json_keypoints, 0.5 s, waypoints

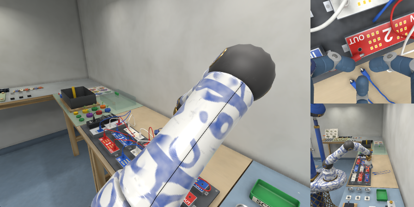R 475 250 82, -4 28 -96, 73 66 16, 22, tips 0 -19 133, 17 9 132, -16 9 133. Base. Camera 46 -135 538, 62 69 -37, 75 -66 1
{"arm": {"points": [480.3, 216.9, 196.8, 459.6, 236.4, 78.4, 490.3, 264.0, 84.9], "thumb": [0.0, -19.0, 132.7], "index": [16.5, 9.4, 132.4], "middle": [-16.2, 9.4, 132.5]}, "base": [0.0, 0.0, 0.000]}

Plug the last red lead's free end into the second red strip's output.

{"arm": {"points": [487.1, 186.9, 169.0, 463.2, 232.5, 58.7, 497.3, 254.4, 68.2], "thumb": [0.0, -19.4, 132.7], "index": [16.6, 9.7, 132.5], "middle": [-16.0, 9.4, 132.6]}}
